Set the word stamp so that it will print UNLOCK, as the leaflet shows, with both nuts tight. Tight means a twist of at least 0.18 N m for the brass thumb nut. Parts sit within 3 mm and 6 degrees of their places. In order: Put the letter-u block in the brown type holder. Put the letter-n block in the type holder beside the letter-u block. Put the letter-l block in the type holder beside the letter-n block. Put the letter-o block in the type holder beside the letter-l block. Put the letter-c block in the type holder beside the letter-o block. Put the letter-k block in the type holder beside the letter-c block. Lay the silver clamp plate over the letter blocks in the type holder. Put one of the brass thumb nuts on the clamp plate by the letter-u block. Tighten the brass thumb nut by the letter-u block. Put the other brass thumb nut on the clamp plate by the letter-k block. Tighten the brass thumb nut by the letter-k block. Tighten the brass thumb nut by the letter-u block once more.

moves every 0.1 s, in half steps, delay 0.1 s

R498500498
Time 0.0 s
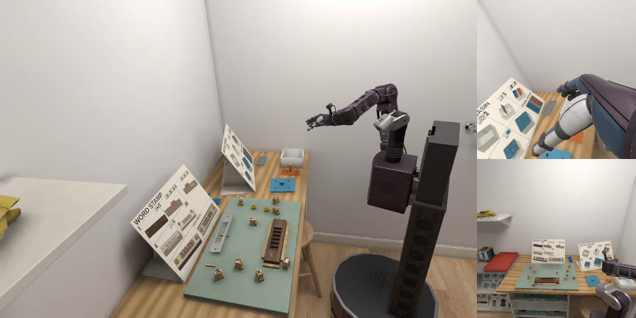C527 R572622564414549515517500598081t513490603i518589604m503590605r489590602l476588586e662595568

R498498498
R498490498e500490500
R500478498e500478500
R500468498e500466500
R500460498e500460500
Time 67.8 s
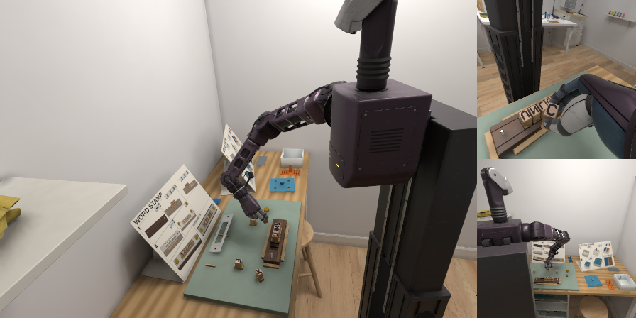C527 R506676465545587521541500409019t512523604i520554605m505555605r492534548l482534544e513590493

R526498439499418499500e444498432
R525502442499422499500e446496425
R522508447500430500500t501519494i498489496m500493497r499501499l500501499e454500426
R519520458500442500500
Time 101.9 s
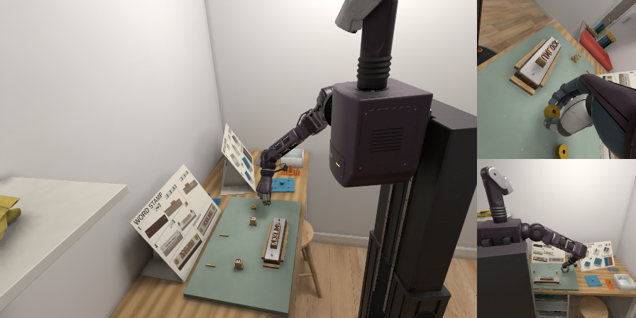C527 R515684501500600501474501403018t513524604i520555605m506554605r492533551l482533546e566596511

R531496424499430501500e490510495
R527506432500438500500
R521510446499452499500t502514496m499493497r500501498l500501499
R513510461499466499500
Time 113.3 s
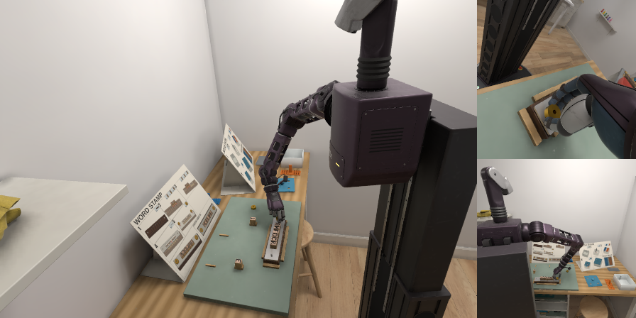C527 R522692482500600500496500400018t513524604i520554605m505555605r492534548l482534543e550589513

R497498494499610501500t503522492
R499498496500596500500m500491496r500501499l500501500
R499498496501578501500t502524491i499489497m500490496
R497500494501566501500t502520493i499491497m500491497
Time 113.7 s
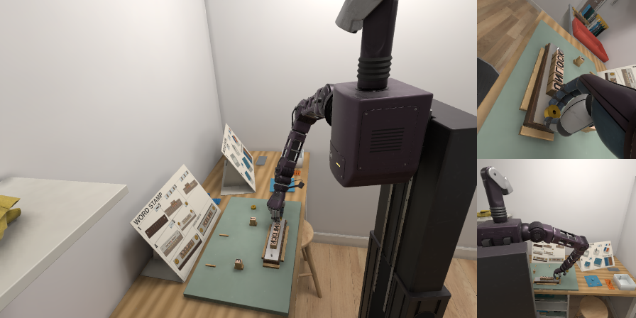C527 R522692482500600500434501425017t513524604i520553605m505554604r492535547l481535543e562589515

R497500494499566501500t503522492i498490497m500490496r500501500
R497500494499570501500t504524491
R497500497500574503500
R496500496501582501500
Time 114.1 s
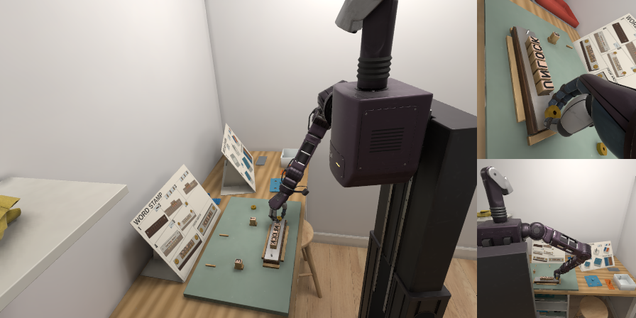C527 R522692482500600500406500465017t512524604i520553605m506554605r492536547l481535543e582597509

R494500497501596501500
R496498498501608501500e603596358
R497498500501616501500
R496500498501616501500e534598318
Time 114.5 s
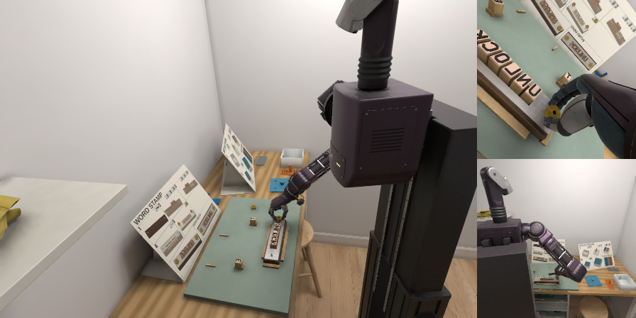C527 R522692482501600499407501537017t513525604i520553605m506555605r492536547l481535543e602614482

R494500497503618500500e492584334
R494500497503616500500e460564388
R493500498503616500500e438554408
R494500497503594500500
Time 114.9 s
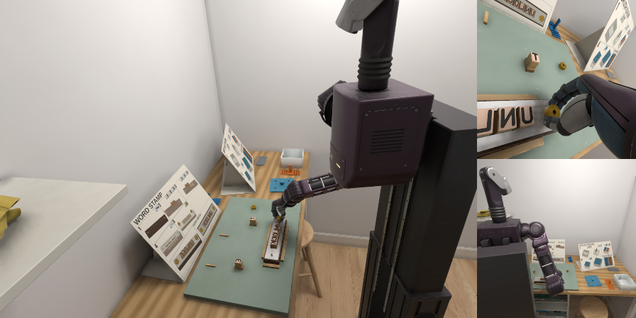C527 R522692482500600499464501593017t514525604i520553605m506555605r492536547l481535543e596629456

R494498497503552500500
Rt501520493i499490497m499490496
R496500496501502501500t501516495i499493498m499492497
R497500497
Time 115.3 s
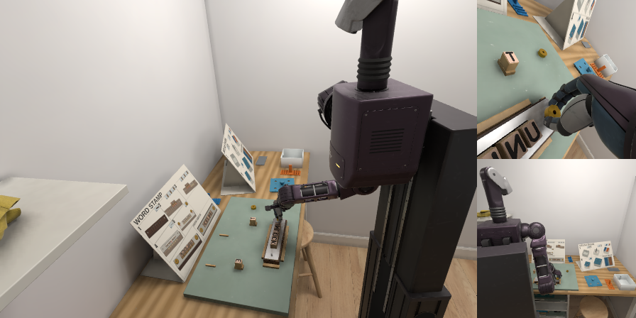C527 R522692482500600500486500599017t513525604i520553605m505555605r492536547l481535543e591632449

hold
Rt502516495
hold
R496498498
R494500497
hold
